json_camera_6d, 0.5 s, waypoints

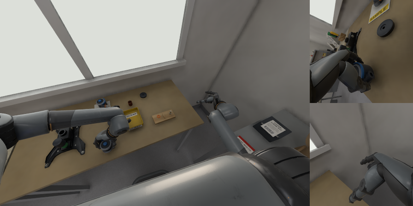R 336 -37 715, -51 -7 86, 75 -53 40, 67, tips 17 -10 123, 29 102 125, 6 44 75, -13 40 67. L -276 242 603, -11 87 48, 96 21 -18, 51, tips 17 -9 124, 27 -86 125, 6 -67 124, -15 -73 121. Base. Camera 664, 0 -62 -78
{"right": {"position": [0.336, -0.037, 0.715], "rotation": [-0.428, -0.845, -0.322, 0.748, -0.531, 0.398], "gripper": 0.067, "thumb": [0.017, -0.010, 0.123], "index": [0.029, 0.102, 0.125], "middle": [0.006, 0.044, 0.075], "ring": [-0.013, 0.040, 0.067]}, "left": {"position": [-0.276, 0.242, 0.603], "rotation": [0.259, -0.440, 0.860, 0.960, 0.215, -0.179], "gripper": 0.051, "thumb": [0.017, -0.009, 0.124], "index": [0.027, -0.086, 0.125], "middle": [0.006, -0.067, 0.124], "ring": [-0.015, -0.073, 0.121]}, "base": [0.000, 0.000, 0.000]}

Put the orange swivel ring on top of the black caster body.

{"right": {"position": [0.262, -0.019, 0.710], "rotation": [-0.679, -0.661, -0.320, 0.505, -0.737, 0.449], "gripper": 0.031, "thumb": [0.017, 0.015, 0.108], "index": [0.027, 0.078, 0.110], "middle": [0.006, 0.044, 0.074], "ring": [-0.013, 0.040, 0.067]}, "left": {"position": [-0.276, 0.226, 0.585], "rotation": [0.396, -0.643, 0.656, 0.916, 0.225, -0.332], "gripper": 0.037, "thumb": [0.019, -0.036, 0.120], "index": [0.026, -0.072, 0.124], "middle": [0.006, -0.058, 0.122], "ring": [-0.015, -0.070, 0.120]}, "base": [0.000, 0.000, 0.000]}
